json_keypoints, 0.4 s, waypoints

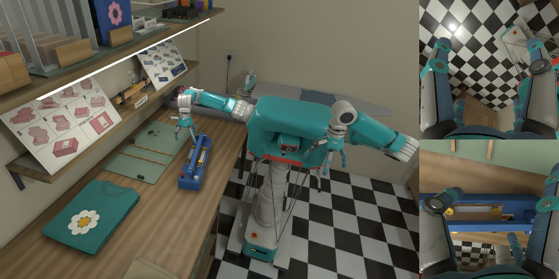R 210 -540 993, -1 -1 -100, -82 58 1, 97, tips 0 -56 123, 95 0 110, 0 54 123, -96 0 108. L 398 131 1165, 1 0 -100, 0 -100 0, 126, tips 0 73 123, 73 0 123, 0 -73 123, -73 0 123. Base. Camera 1241 -85 1773, -78 -24 -58, -32 95 4
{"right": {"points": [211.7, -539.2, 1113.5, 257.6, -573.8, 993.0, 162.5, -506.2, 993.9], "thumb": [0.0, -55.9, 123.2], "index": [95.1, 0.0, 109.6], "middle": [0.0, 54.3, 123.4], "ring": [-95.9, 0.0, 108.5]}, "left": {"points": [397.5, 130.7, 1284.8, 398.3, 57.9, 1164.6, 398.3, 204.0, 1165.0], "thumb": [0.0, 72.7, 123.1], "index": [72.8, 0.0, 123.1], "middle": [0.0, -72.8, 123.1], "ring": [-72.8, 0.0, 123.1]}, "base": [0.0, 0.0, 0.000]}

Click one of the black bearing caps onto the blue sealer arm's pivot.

{"right": {"points": [171.3, -627.6, 1133.0, 205.8, -654.7, 1012.5, 131.2, -603.6, 1013.5], "thumb": [0.0, -45.2, 123.2], "index": [96.1, 0.0, 108.9], "middle": [0.0, 36.0, 123.5], "ring": [-95.2, 0.0, 108.8]}, "left": {"points": [397.7, 130.7, 1284.3, 398.7, 58.0, 1164.1, 398.6, 204.1, 1164.5]}, "base": [0.2, 0.0, 0.000]}
